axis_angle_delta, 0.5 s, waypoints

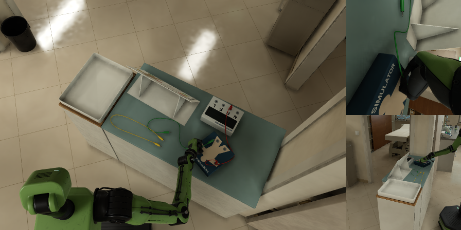R 446 -550 881, 14 -74 -65, 95 29 -12, 0, tips 18 41 106, 19 52 108, 6 44 67, -10 42 59. Base. Camera -51 -326 2526, 39 -3 -92, 0 -100 3

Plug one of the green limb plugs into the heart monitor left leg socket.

position: 0.0 0.0 0.0; rotation: -0.62 -0.73 -0.30 0.1; gripper: 1.1; thumb: -0.1 -1.2 0.0; index: -0.2 1.3 -0.1; middle: 0.0 0.1 0.5; ring: 0.0 -0.2 0.7
base: 0.0 0.0 0.0
